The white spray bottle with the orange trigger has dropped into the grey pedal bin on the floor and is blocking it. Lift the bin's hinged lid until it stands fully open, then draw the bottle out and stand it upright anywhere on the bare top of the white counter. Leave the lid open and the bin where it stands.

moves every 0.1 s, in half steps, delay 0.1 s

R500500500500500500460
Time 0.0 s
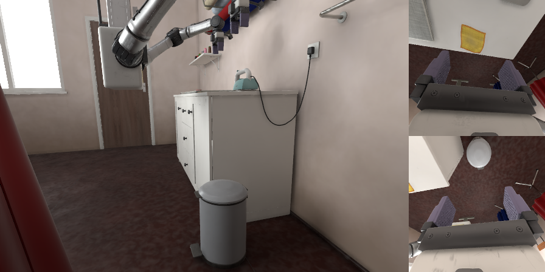C511 R544426512500600500526500404094e487394455 L526427624500600500526500404094e452395654

R498512501501500498460
R496532499502500491460
R491562496504500486500
R486586494505500480500e489532447
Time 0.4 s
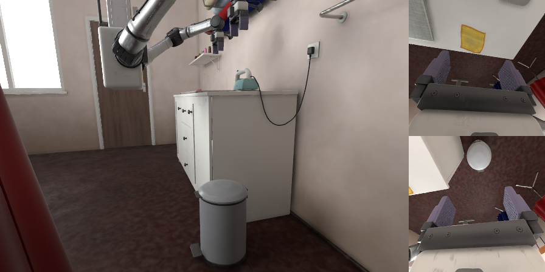C511 R543430511504600501526500403090e486395453 L527427624500600500526500404094e452395654

R483602492507500479460
R479608493507500479460e496560441
R477610494507500479460
R475608492505500482460
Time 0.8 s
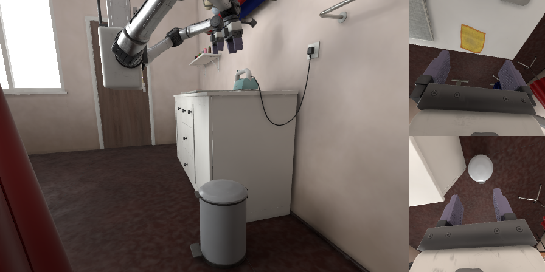C511 R539452510519598505526500403054e485405442 L526427624500600500526500404094e452395654

R473608491504500484460e496558457
R471606492504500486460e499566461
R468608490505500488500e498566465
R466606489503500489500e498570469
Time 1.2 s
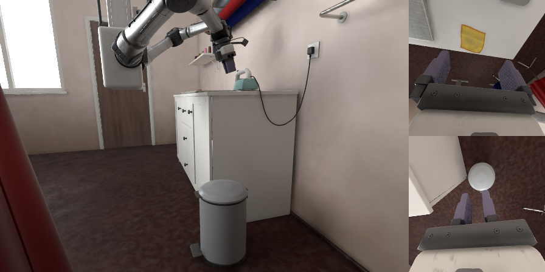C511 R533475508531595508526500403018e484418433 L526427624500600500526500403094e452395653

R464606489503498489500
R462604490504500491500
R459602489502500491500e497566482
R457604487502500491500
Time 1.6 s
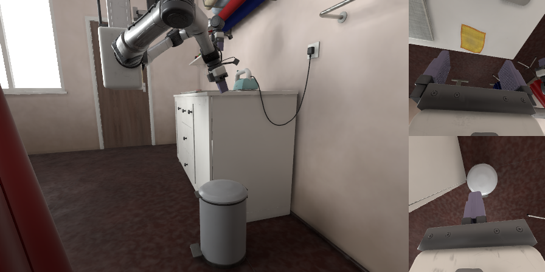C511 R526497506538592510526500403000e484431427 L526427624500600500526500403094e452395653

R453602488502500491500
R451602487502500493500e490566486 Le499500498
R448598486504500493500
R448596486504500491500
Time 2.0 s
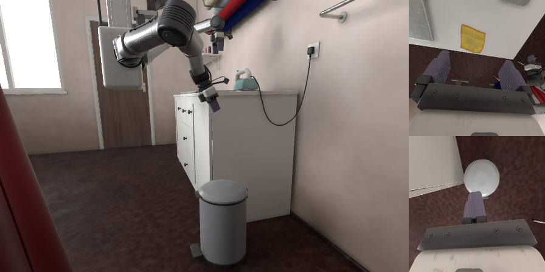C511 R516519504543590512526500403000e483445424 L526427624500600500526500403094e452395654

R444596487503498489500e485566492
R442594487503498489500
R439592484503500489500
R437590482503500487500
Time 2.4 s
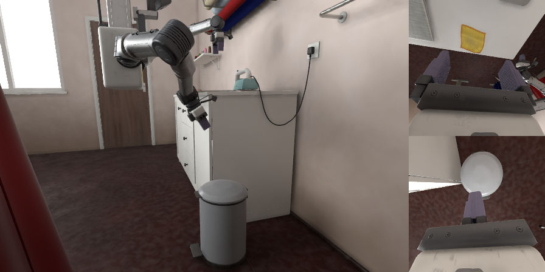C511 R503540501550586514527500404000e480459422 L526427624500600500526500403094e452395653

R435586485504500484500
R434584485505500482500e489568513
R432580486505500482500e480572510
R434574485507500479500e467576507
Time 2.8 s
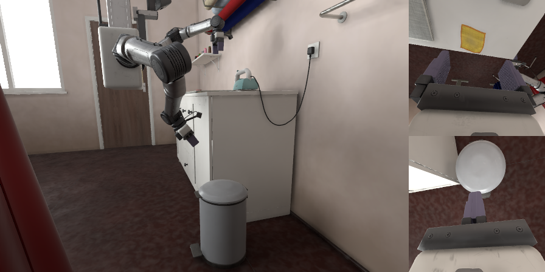C511 R489558497559579516526500403000e477473424 L526427624500600500526500404094e452395653

R442562485505500482500e471564508
R457544489504498484500e477546507
R478524496e482528503
R493508498
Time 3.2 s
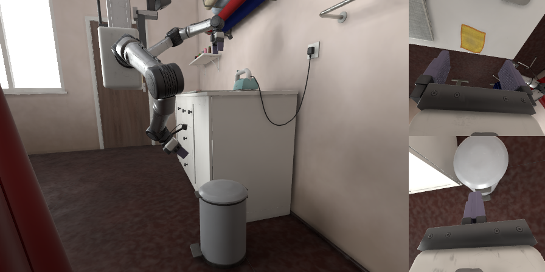C511 R478570495568570519527500404000e471487425 L526427624500600500526500403094e452395653

hold
R500500500500500500500
hold
hold
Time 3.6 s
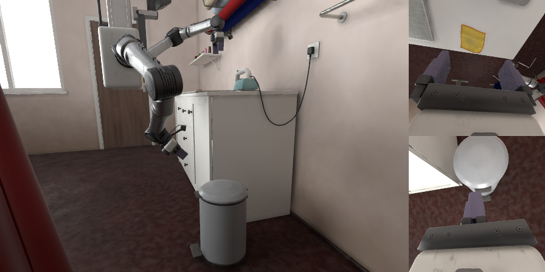C511 R478570495569570519527500404000e470488425 L527427624500600500526500403094e452395653

R500504500 L500504500
R502514499e500514500 L500514500e501516502
R500528500e499530498 L500528500e500532500
R499540498e499542498 L500542500e500544500
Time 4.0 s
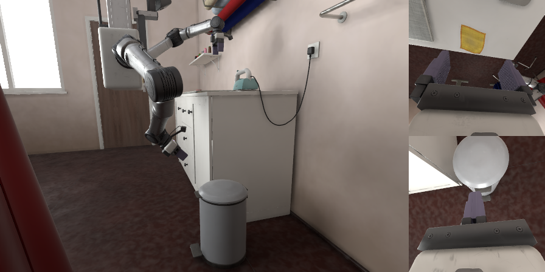C511 R478573495569570519527500404000e470489426 L527429624500600500526500403094e452396654

R499550498e501548502 L500550500e501546502
R500554500e501550504 L500554500e501548504
R501550502e499548504 L500550500e501546504
R500540500e500542500 L500540500e500542500
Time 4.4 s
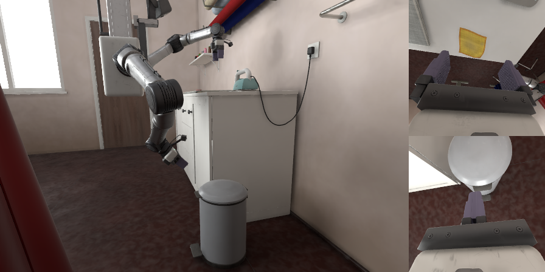C511 R478583494569570519527500404000e470499426 L527440624500600500526500403094e452406654

R500542500e500542500 L500540500e500542500
R500542500e500544500 L500542500e500542500
R500544500e500544500 L500544500e500542500
R500542500e500544500 L500542500e500542500
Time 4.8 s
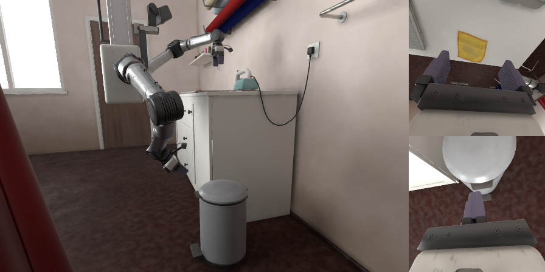C511 R478592495569570519527500404000e470508426 L527449624500600500526500404094e452415654

R500540500e500542500 L500540500e500542500
R500540500e500542500 L500540500e500542500
R500538500e499540498 L500538500e499540498
R500530500e499536496 L500530500e499538496
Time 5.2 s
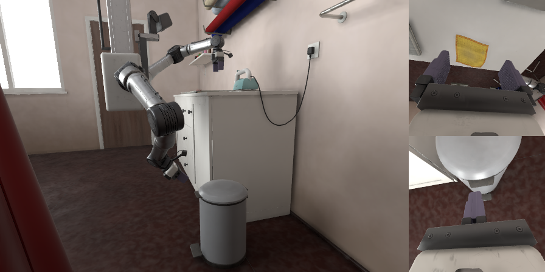C511 R478601495569570519527500404000e470517426 L527458624500600500526500403094e452424654

R500516500e499522496 L500516500e499524496
hold
hold
hold
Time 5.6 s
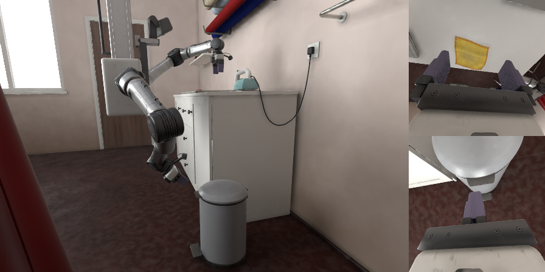C511 R478604494569570519527500404000e470522425 L526461623500600500526500403094e452429653

hold
R500504500
R504520499
R510542499500502500500
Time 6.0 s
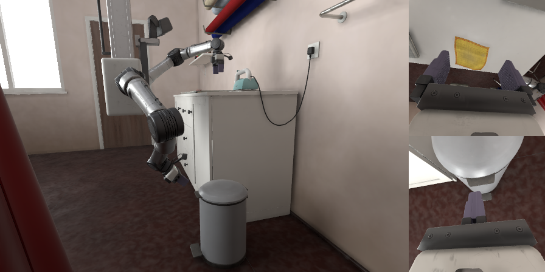C511 R478605495569570519527500404000e470522425 L526461624500600500526500404094e452429653

R517568501
R523584502500502500500e511544540
R530588504500502500500e515544546
R539576506e514536542
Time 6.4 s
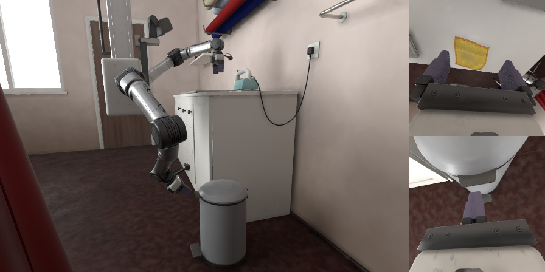C511 R482620494569570518525500403000e471529431 L526461624500600500526500404094e452429653

R543546506500502500500
R543512506
R528478505
R516450504
